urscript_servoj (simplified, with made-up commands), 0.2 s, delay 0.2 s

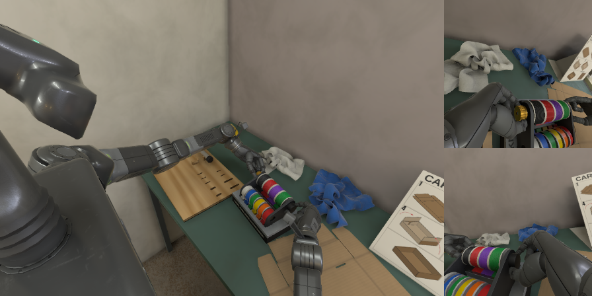R joints 26 16 -41 86 20 -22 65, 558 26 100, 27 79 -55, 96 -14 26, 15, tips 14 25 124, 15 67 125, 6 44 69, -10 40 61, -21 40 56. L joints 54 26 -32 34 93 -74 8, 589 217 98, -34 -82 -45, -89 14 43, 15, tips 14 -25 124, 15 -66 125, 7 -44 68, -9 -40 60, -21 -40 55. Torso joints 379. Base. Camera 71 -235 741, 48 64 -60, 79 -61 -3
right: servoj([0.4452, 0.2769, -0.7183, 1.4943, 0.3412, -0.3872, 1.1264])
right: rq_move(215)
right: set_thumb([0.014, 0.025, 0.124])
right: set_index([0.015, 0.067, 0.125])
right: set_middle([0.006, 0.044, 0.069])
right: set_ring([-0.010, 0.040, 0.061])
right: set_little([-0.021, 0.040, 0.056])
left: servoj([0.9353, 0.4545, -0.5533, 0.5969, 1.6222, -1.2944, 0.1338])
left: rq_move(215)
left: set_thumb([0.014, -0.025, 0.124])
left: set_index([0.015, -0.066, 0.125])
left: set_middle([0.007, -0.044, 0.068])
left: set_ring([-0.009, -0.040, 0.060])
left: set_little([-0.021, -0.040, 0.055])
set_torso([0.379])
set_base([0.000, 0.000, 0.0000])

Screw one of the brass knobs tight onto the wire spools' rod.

right: servoj([0.7313, 0.2695, -0.7660, 1.2893, 0.9643, -0.9359, 1.2188])
right: rq_move(255)
right: set_thumb([0.016, 0.043, 0.120])
right: set_index([0.017, 0.050, 0.120])
right: set_middle([0.007, 0.044, 0.065])
right: set_ring([-0.010, 0.041, 0.057])
right: set_little([-0.021, 0.041, 0.052])
left: servoj([0.6217, 0.4789, -0.2860, 0.8832, 1.8718, -1.0425, -0.4636])
left: rq_move(254)
left: set_thumb([0.016, -0.043, 0.119])
left: set_index([0.017, -0.048, 0.120])
left: set_middle([0.007, -0.044, 0.064])
left: set_ring([-0.010, -0.041, 0.057])
left: set_little([-0.021, -0.041, 0.052])
set_base([0.000, 0.000, 0.0003])
